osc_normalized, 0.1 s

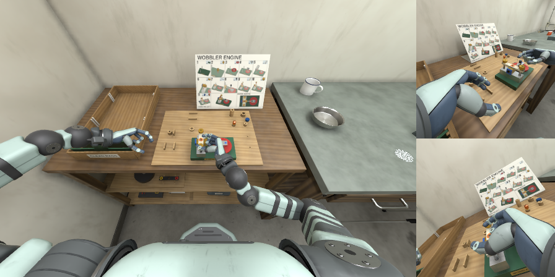R 459 29 142, 41 89 -18, 91 -42 2, 26, tips 13 13 104, 12 66 105, 5 36 62, -9 34 55. L 438 246 141, -25 -68 -69, -94 35 0, 44, tips 12 -11 105, 20 -67 105, 5 -68 105, -8 -34 55. Base. Head 0 53. Camera 127 3 595, 60 0 -80, 0 -100 0

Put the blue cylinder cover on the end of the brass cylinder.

[-0.003, -0.045, 0.021, -0.062, -0.003, 0.087, 0.05, 0.000, -0.016, 0.000, 0.000, 0.013, 0.000, 0.000, 0.000, 0.000, 0.000, 0.000, 0.000, 0.000, 0.000, 0.000, 0.000, 0.000, 0.000, -0.08, 0.000, 0.000, 0.000, 0.000, 0.000, 0.000, 0.000, 0.000, 0.000, 0.000, 0.000, 0.000, 0.000, 0.000, 0.000, 0.000, 0.000]
